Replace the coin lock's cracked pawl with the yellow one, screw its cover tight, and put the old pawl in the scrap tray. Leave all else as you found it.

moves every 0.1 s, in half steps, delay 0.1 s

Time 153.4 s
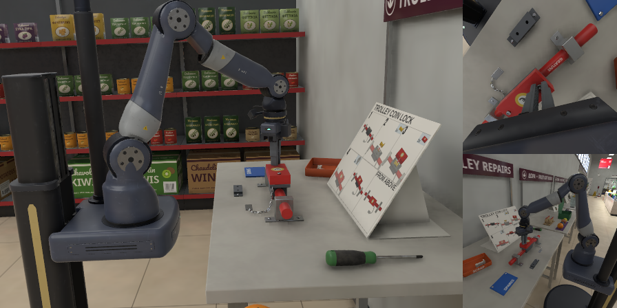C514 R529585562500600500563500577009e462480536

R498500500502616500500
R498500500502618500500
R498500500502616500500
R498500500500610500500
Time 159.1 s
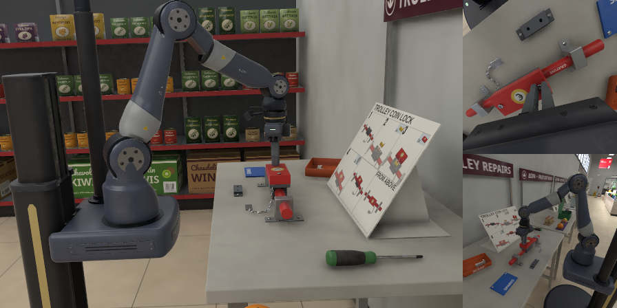C514 R529585562501600500542500591009e462480536

R496498500502618502500
R498498500502618500500
R498498500500616500500
R498498500502618500500
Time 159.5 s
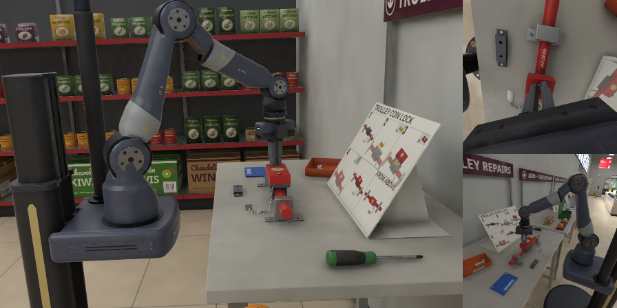C514 R529585562500600499599500514009e462480536

R498498500502612500500
R498498500502594500500
R498498500500568502500
R498498500500532502500
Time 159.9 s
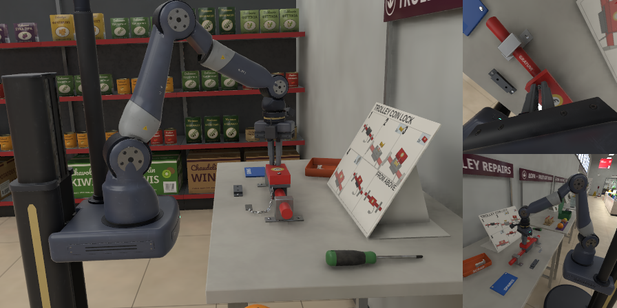C514 R529585562501600500587499450009e462480536

hold
hold
R498498500500452498510
R498498500500404498508
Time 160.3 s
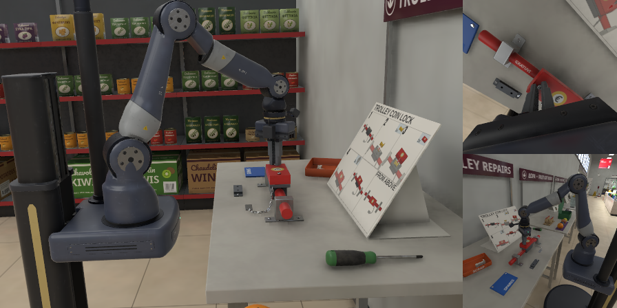C514 R529585563500600500585500447009e462480536

R498498498500384500500
R500498498500382500500
R500498498500382500500
R498498498500382500500
